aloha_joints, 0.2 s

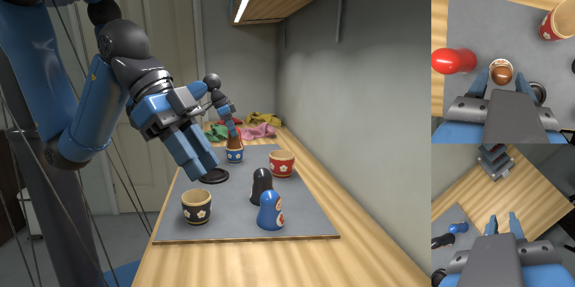R joints 30 5 133 0 -102 0, 460 -436 296, 51 -29 -81, -50 -87 0, 28. L joints 6 4 109 2 -92 -5, 530 254 150, 36 0 -93, 1 -100 0, 60. Torso joints 763. Base. Camera 498 -786 449, -4 95 -32, 100 3 -6
[0.101, 0.078, 1.894, 0.034, -1.608, -0.082, 0.64, 0.526, 0.081, 2.316, 0.003, -1.772, -0.006, 0.29, 0.763, 0.000, 0.000, 0.000]

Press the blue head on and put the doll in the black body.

[0.043, 0.114, 1.955, 0.017, -1.703, -0.036, 0.64, 0.527, 0.082, 2.314, 0.003, -1.772, -0.007, 0.29, 0.763, 0.000, 0.000, 0.000]
